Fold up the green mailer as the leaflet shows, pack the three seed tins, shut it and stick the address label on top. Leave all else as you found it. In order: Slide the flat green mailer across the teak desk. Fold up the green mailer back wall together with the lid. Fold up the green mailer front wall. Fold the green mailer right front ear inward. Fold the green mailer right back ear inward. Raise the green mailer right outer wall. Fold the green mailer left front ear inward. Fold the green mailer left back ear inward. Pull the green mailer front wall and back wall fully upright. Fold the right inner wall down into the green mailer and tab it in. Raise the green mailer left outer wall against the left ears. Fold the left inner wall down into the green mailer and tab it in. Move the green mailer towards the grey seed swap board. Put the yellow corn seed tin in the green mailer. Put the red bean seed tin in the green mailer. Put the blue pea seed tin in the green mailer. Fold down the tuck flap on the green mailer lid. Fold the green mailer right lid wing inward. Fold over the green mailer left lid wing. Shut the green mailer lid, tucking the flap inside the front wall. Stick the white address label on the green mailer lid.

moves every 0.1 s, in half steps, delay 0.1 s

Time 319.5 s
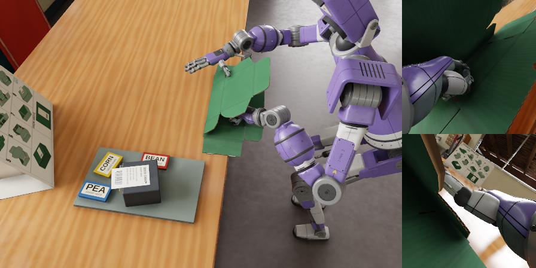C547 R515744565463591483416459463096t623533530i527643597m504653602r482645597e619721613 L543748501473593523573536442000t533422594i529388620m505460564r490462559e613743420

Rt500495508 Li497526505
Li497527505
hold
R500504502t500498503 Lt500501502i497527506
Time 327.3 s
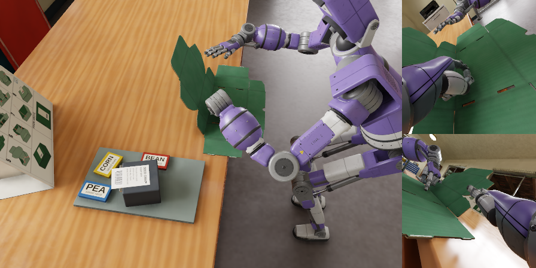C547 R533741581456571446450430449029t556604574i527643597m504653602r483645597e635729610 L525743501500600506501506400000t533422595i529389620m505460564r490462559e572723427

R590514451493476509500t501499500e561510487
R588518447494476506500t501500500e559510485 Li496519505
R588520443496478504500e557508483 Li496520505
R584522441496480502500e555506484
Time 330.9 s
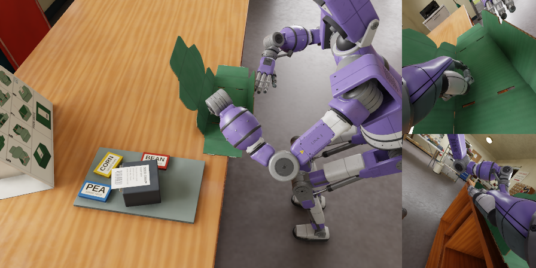C547 R575745547487592463471461413030t555604574i527643597m504654602r485644600e649719617 L525743501500600506501506400000t533422595i528390621m505460564r490462559e572723427

R461486515517500493500
R459490513517502493500r492501497
R459498511515502493500r492504492
R459506509515502493500r492504492
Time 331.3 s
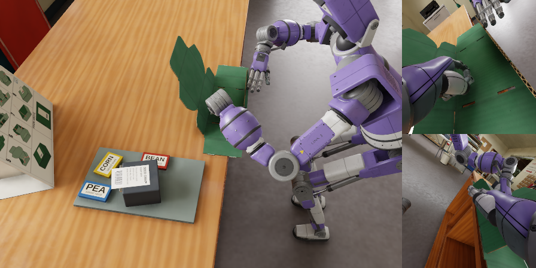C547 R568742550491596475470473408030t555604574i527643597m504654602r484645598e640718619 L525743501500600506501506400000t533422595i529390621m505460564r490462559e572723427

R459510509515504493500r492504492
R472508506510504495500r492500496
Rr493500496
Rr493501494
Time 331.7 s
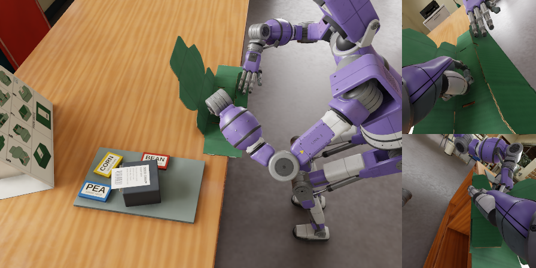C547 R562743552495599484470483406030t555604574i527643597m504654602r482648594e630719617 L525743501500600506502506400000t533422595i529390621m505460564r490462559e572723427

Rr493501496
Rr495500499
Rr496499502 Li497523504
Rr497498503
Rr497498504
Rr498497504 Li497524505
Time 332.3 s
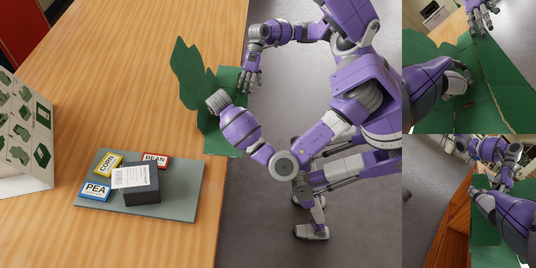C547 R562743552494599484469483406030t555604574i527643597m504654602r480649590e630719617 L525743501500600506502506400000t533422595i529390621m505460564r490462559e572723427

Rr498497505
Rr498497505
Rr498496505
Rr498495506 Li497525505
Rr498495506
Rr498494508
R500506500
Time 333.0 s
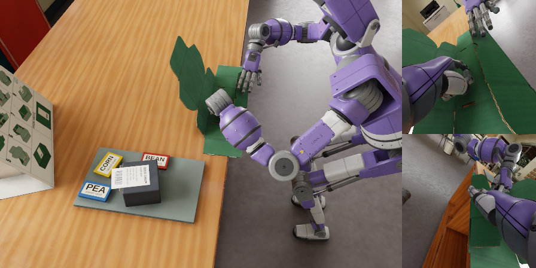C547 R561743552494599484469483406030t555604574i527643597m504654602r481648593e631719617 L525743501500600506502506400000t533422595i529390621m505460564r490462559e572723427

R512504497496502498500r498495507
R526502496488500501500 Li497526506
R532504493486500503500
R531506491486500503500r500496504 Li497525506
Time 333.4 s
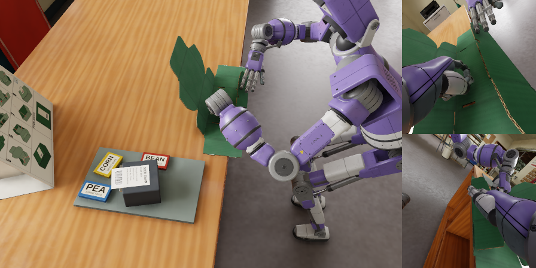C547 R565742551492597478469476408030t555604574i527643597m504654602r480645597e635718618 L525743501500600506502506400000t533422595i529390621m505460564r490462559e572723427

R531512491486502503500r501496504
R531516491484502503500
R529520490482502503500r500499500
R525522488482502503500r500500499
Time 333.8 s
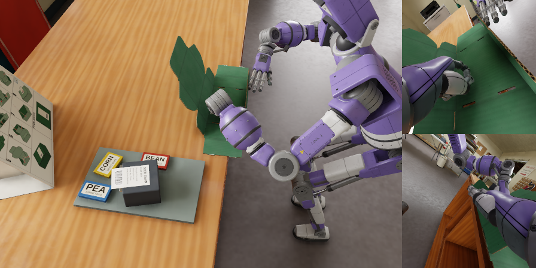C547 R572744548488593467470464412030t555604574i527643597m504654602r482642601e646718619 L525743501500600506502506400000t533422595i529391622m505460564r490462559e572723427

R523524488484502503500r500501499 Li497524505
R521522492484502505500r500502498
R525510512488502505500r500502498
R531494534492502503500
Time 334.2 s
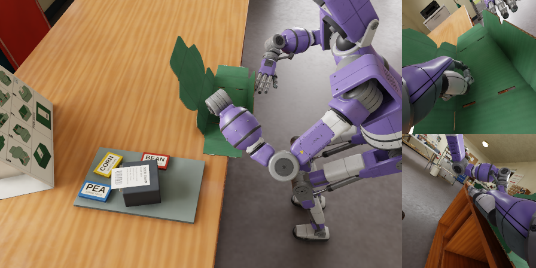C547 R578748547483588455470452418030t555604574i527643597m504654602r482644598e659720615 L525743501500600506502506400000t533422595i529390622m505460564r490462559e572723427

R537476557
R535468567 Li497524504
R522478546
R505492516
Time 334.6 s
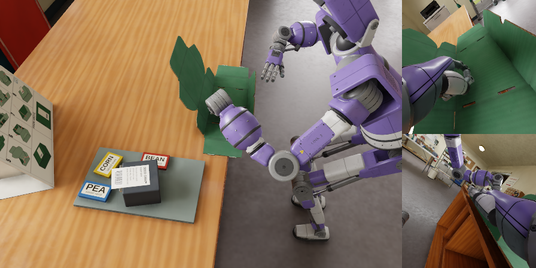C547 R585742558482587453470450419030t555604574i527643597m504654602r482644598e669715615 L525743501500600506502506400000t533422595i529391622m505460564r490462559e572723427

hold
hold
Li496523505
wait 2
R498500498
hold
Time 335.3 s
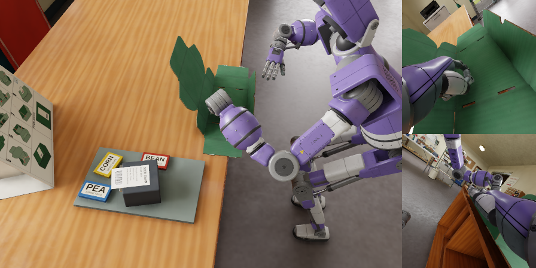C547 R586742559482587454470450418030t555604574i527643597m504654602r482644598e670714615 L525743501500600506502506400000t533422595i529390621m505460564r490462559e572723427

hold
hold
Rt500499501i500499502m500498502
Rt501495507i501493507m500479516r501491509
Rt497488513i502481517m500422521r503451524
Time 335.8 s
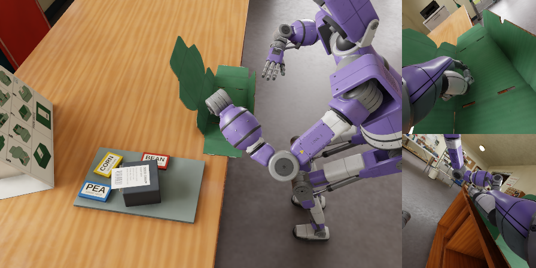C547 R585742559482587454470451418029t555603575i527643598m504652604r482644598e669714615 L525743501500600506501506400000t533422595i529390621m505460564r490462559e572723427

Rt488482516i502475519m501394483r507406503
Rt477481512i502481513m501418447r507409454
Rt482489505i501489506m501467448r503450439
Rt491496500i500491504 Li497523506
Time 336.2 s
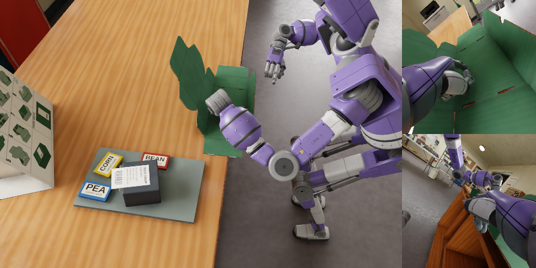C547 R585742559482587454470451418000t537583593i529617618m505540581r489538583e670714615 L525743501500600506501506400000t533422595i529390621m505460564r490462559e572723427

Rt498496502m500500493
Rm500501495r500500497
Rt500497502e500510494 Li497523505
Re500530480 Li497522505
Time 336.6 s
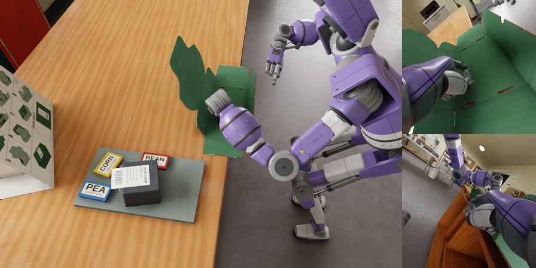C547 R586742559483587454470451418000t532579594i529610621m505540566r490537560e670714615 L525743501500600506502506400000t533422595i529390622m505460564r490462559e572723427

Re499544468
Re497546464
Li497521505
hold
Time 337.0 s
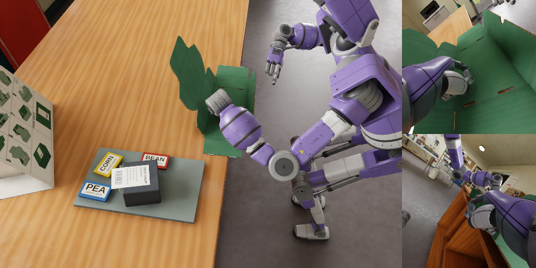C547 R585742559482587454470450419000t533578595i529610621m505540564r490537559e670723609 L525743501500600506502506400000t533422595i529390622m505460564r490462559e572722427

R498502500
hold
Li497520504
hold
R491494511508500501500
R482484526520502502500 Li497521504
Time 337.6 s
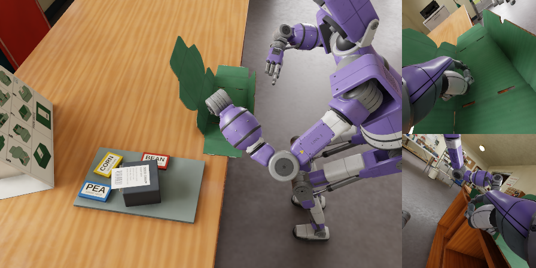C547 R585741560482588456470452417000t533578595i529610621m505540564r490537559e669723609 L525743501500600506502506400000t533422595i529390621m505460564r490462559e572723427

R477480536528502504500
R473478538533502505500
R475480536533502505500 Li497522505
R475480534531502506500
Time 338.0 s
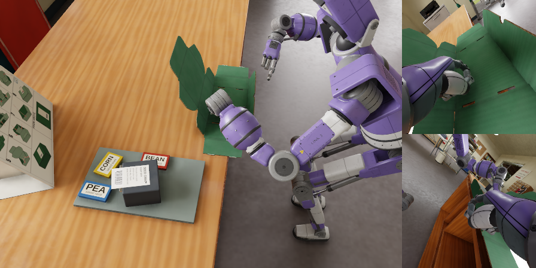C547 R580737569478595478470472409000t533578595i529610621m505540564r490537559e663715617 L525743501500600506502506400000t533422595i529390621m505460564r490462559e572723427

R473482534531502506500 Li497523505
R470486532531504506500
R465502511524502504500
R455518488518500505500
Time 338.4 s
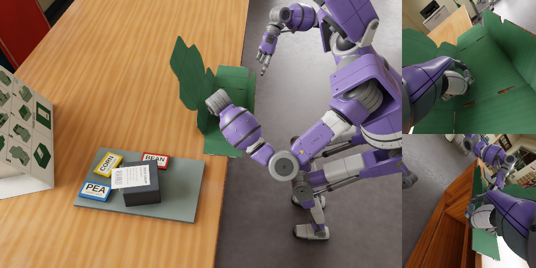C547 R573735575475597499469491405000t533578595i529610621m505540564r490537559e657706624 L525743501500600506502506400000t533422595i529390621m505460564r490462559e572723427

R453516486510500503500e450464522 Li497523506
R454500496504502502500e451480512 Li497524506
R456490499 Li497523506
R454488498
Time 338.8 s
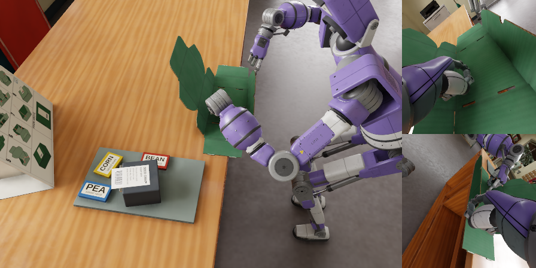C547 R565736574474596504469496405000t533578595i529610621m505540564r490537559e648700627 L525743501500600506502506400000t533422595i529390621m505460564r490462559e572723427

R455490492 Li497523505
R457492485
R460496479i498501500
R464498473
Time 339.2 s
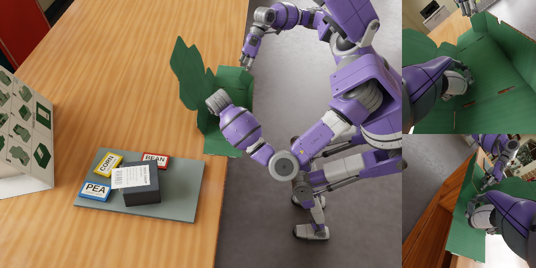C547 R555734571474596504469496405000t533578595i530609622m505540564r490537559e635707624 L525743501500600506502506400000t533422595i529390622m505460564r490462559e572723427

R467500466i498501499
R473502462500500500500i499502499
R481504459
R489506457
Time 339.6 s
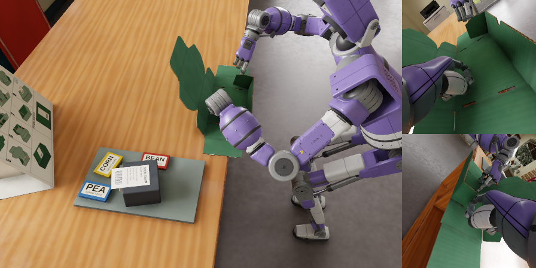C547 R549734563474596504469496405000t533578595i528609621m505540564r490537559e626713620 L525743501500600506502506400000t533422595i529390622m505460564r490462559e572723427

R497508456
R503508458
R511510459i501501499
R517510461
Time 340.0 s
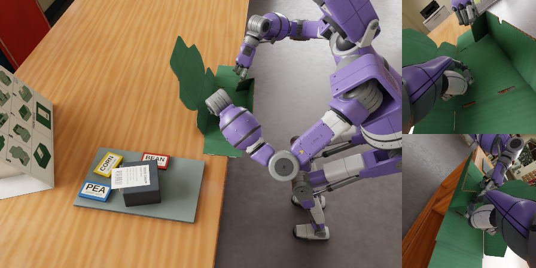C547 R549735555474596504469496405000t533578595i528610621m505540564r490537559e622716617 L525743501500600506502506400000t533422595i529390622m505460564r490462559e572723427

R514508473
Ri501501500 Li496523504
Ri501500500
Ri501500500
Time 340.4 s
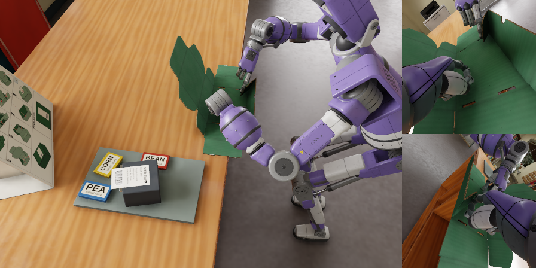C547 R552736550474596504469495405000t533578595i528610621m505540564r490537559e621718616 L525743501500600506502506400000t533422595i529390621m505460564r490462559e572723427

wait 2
Li497523505
hold
R491498511i501500501
R484494525
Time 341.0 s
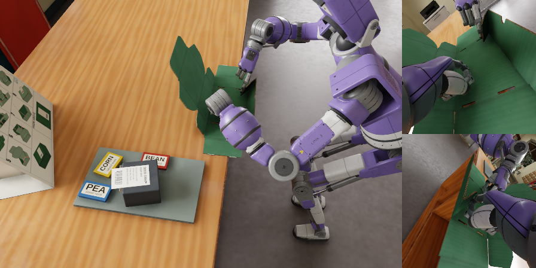C547 R552736551474596504469495405000t533578595i529610621m505540564r490537559e621718616 L525743501500600506501506400000t533422595i529390621m505460564r490462559e572723427

R483494533
R487494537i501501500
R491494541
R495496539i500500499
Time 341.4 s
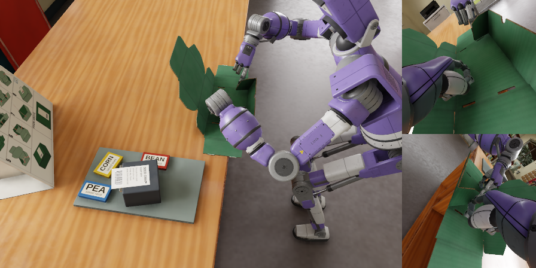C547 R549734559473596504469495405000t533578595i530611622m505540564r490537559e624714619 L525743501500600506502506400000t533422595i529390621m505460564r490462559e572723427

R503496538i499501499 Li497523506
R513498535i499500500
R519500535i499499500
R519500535
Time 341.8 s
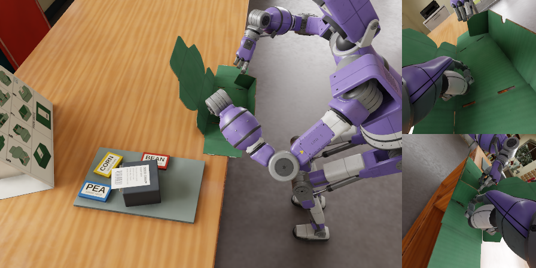C547 R552734567474596504469495405000t533578595i529611621m505540564r490537559e630710622 L525743501500600506502506400000t533422595i529390622m505460564r490462559e572723427

R512500525i500499500 Li497522505
R505500510
hold
hold
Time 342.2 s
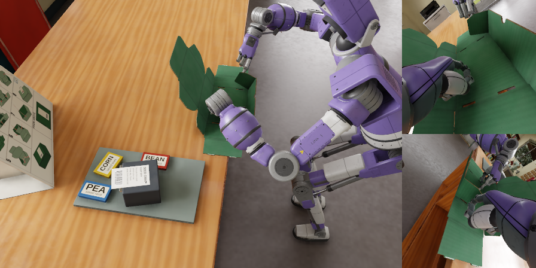C547 R554733570473596504469495405000t533578595i529610621m505540564r490537559e634707624 L525743501500600506502506400000t533422595i529390622m505460564r490462559e572723427

R489500541498502496500
R478500578493504492500
R462506573485508485500
R449514544478512480500 Li497521504
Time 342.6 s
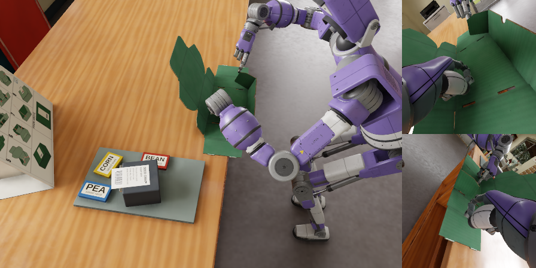C547 R551733581477597501467493406000t533578595i529610621m505540564r490537559e635705625 L525743501500600506502506400000t533422595i529390622m505460564r490462559e572723427

R442518525476514478500
R443518517476516478500 Li497522504
R445520512478516476500
R445522510478514476500
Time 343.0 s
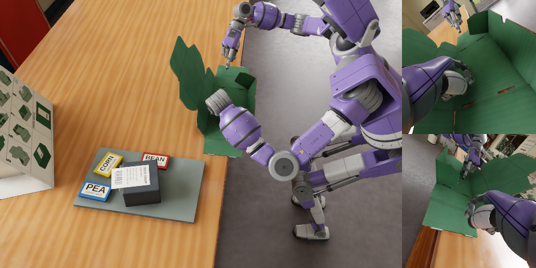C547 R540737586493598483455482413000t533578595i529610621m505540564r490537559e623711620 L525743501500600506502506400000t533422595i529390621m505460564r490462559e572723427

R441522511476514478500
R441524509478514480500
R444526496485510485500
R450522480493506491500
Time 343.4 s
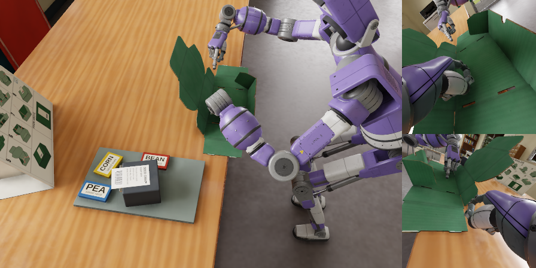C547 R528741587507594466443476422000t533578595i529610621m505540564r490537559e608713613 L525743501500600506502506400000t533422595i529390621m505460564r490462559e572723427

R467514462498504496500 Li496522505
R488502455
R514490469504502500500
R529480486508504497500
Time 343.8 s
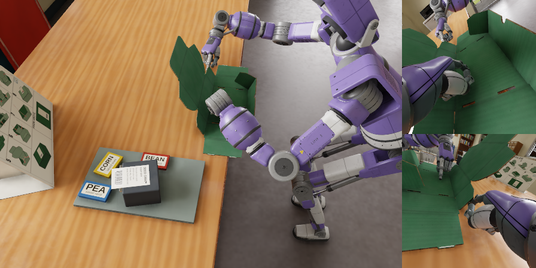C547 R523743579509593464441476423000t533578595i529610621m505540564r490537559e601714608 L525743501500600506501506400000t533422595i529390621m505460564r490462559e572723427

R533476491510504495500
R533476489511506493500 Li497522506
R533476483511506491500
R532480477511506491500i501501500
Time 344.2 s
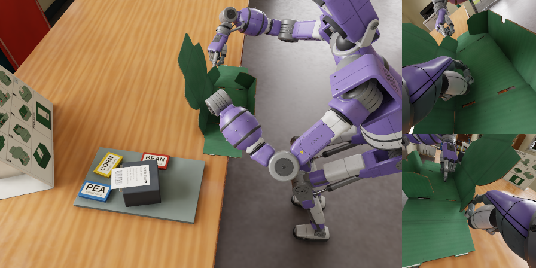C547 R531738577511595472436485424000t533578595i528609622m505540564r490537559e608714612 L525743501500600506501506400000t533422595i529390621m505460564r490462559e572723427

R528482474511506491500
R526484470513506491500 Li497521505
R523486464511510493500
R519490460510514495500i501501499
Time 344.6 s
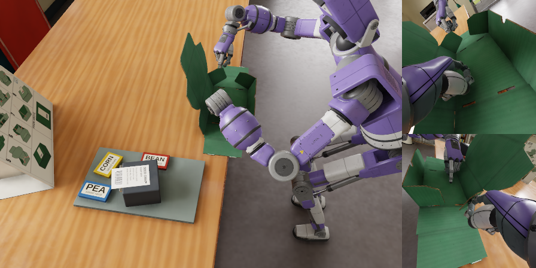C547 R538734571516597480432497427000t533578595i528610622m505540564r490537559e611712615 L525743501500600506501506400000t533422595i529390622m505460564r490462559e572723427

R515494459508516495500e502494506
R511496457508516493500i501500499
R506500455509516493500
R500502454509518493500i502500500 Li497520504
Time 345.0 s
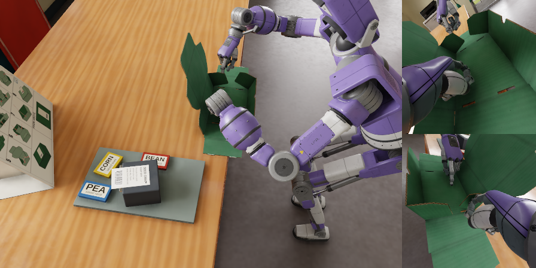C547 R541732562518597485423505437000t533578595i528610621m505540564r490537559e612711616 L525743501500600506502506400000t533422595i529390622m505460564r490462559e572723427

R492502454510518495500i501499501
R489504457509518493500
R483506457509518493500i501501500 Li497521505
R479506462509518493500
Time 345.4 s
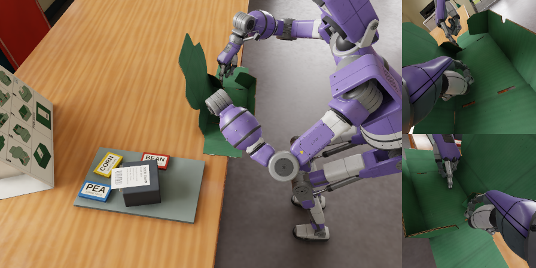C547 R539733551521597490414514450000t533578595i529608622m505540564r490537559e603712611 L525743501500600506501506400000t533422595i529390621m505460564r490462559e572723427

R484504475506512496500i500503499
Ri500503499
hold
Ri500502499
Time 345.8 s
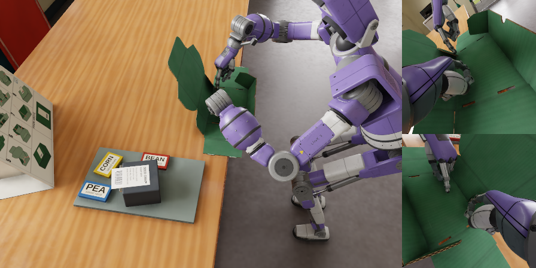C547 R538733548523597491412517455000t533578595i530610621m505540564r490537559e599712608 L525743501500600506501506400000t533422595i529390621m505460564r490462559e572723427

R498502500
Ri499501499 Li497522505
hold
R498502502
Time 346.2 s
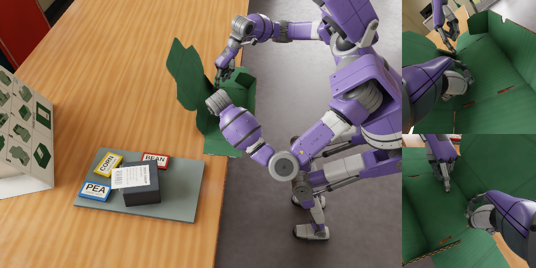C547 R538733548522597491412516455000t533578595i529610621m505540564r490537559e600712608 L525743501500600506502506400000t533422595i529390621m505460564r490462559e572723427

R505500516496492502500
R512498529492486505500i500500501
R515498535492484505500i500499501
R511498535492484505500i500499501
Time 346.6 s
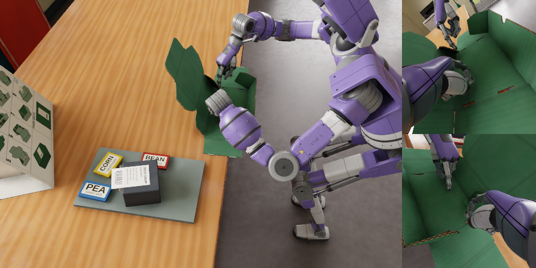C547 R540732553520597489416512447000t533578595i529610621m505540564r490537559e605712612 L525743501500600506502506400000t533422595i529390621m505460564r490462559e572723427

R505498538490484505500 Li497522505
R501500540490484505500
R497502538492484505500
R491506537492484505500
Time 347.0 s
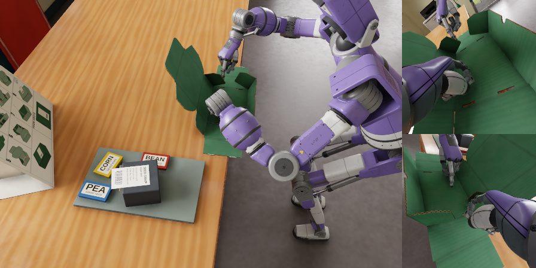C547 R541732561518597485423505437000t533578595i529610622m505540564r490537559e611711616 L525743501500600506502506400000t533422595i529390621m505460564r490462559e572723427

R487506537492486505500
R485508537492486503500 Li497523505
R483508535490486503500
R482508531492486505500
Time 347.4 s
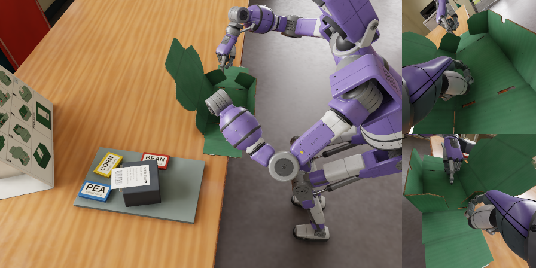C547 R538733569516597480430497428000t533578595i529610622m505540564r490537559e612711616 L525743501500600506502506400000t533422595i529390621m505460564r490462559e572723427

R489506519496492502500
hold
hold
R498502500
R502500506500500500500
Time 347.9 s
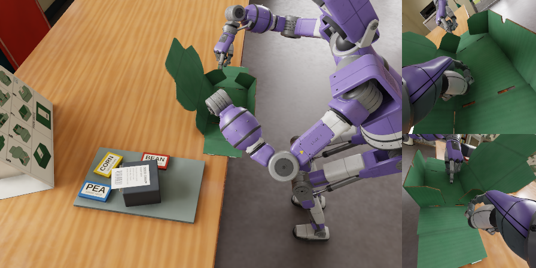C547 R537734572516596479433495426000t533578595i529610622m505540564r490537559e612711616 L525743501500600506502506400000t533422595i529390621m505460564r490462559e572723427

R523492532498500502500
R545484559494500506500
R547492556485500515500
R537504539480498522500 Li496523505
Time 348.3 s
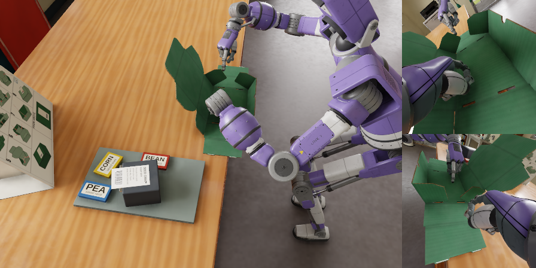C547 R542732578513596477433492426000t533578595i529610622m505540564r490537559e619709620 L525743501500600506502506400000t533422595i529390621m505460564r490462559e572723427

R530510528476498526500e575500514
R524512520476498526500e565504507
R522514518478498524500e554516498
R521516516476498524500
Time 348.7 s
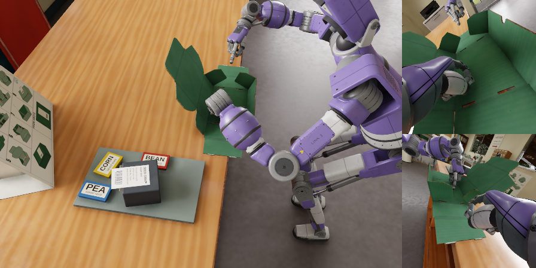C547 R550733585494591460439465429000t533578595i529610622m505540564r490537559e638710623 L525743501500600506502506400000t533422595i529390621m505460564r490462559e572723427

R519516515476498526500
R519518515476500526500
R519518515476500524500
R519518515476498526500
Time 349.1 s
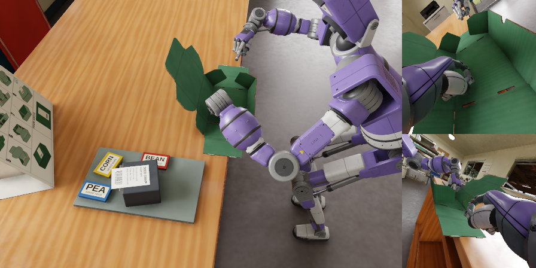C547 R553735587478581446447444436000t533578595i529610622m505540564r490537559e645717619 L525743501500600506501506400000t533422595i529390621m505460564r490462559e572723427

R519520515478498526500
R519522515478498524500
R519524517478498524500
R520532521478498524500 Li497523506
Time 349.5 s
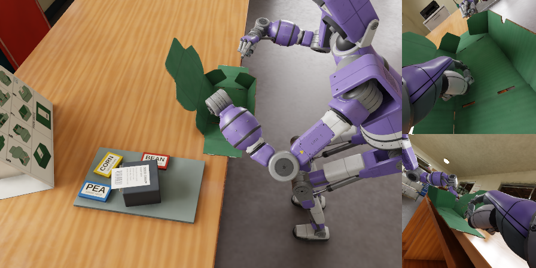C547 R558739591462562431463422449000t533578595i529610622m505540564r490537559e649730609 L525743501500600506501506400000t533422595i528390621m505460564r490462559e572723427

R520550530481498520500
R517568535487498515500
R512586523e463512489 Li497522505
R504588506e463508491 Li497523505
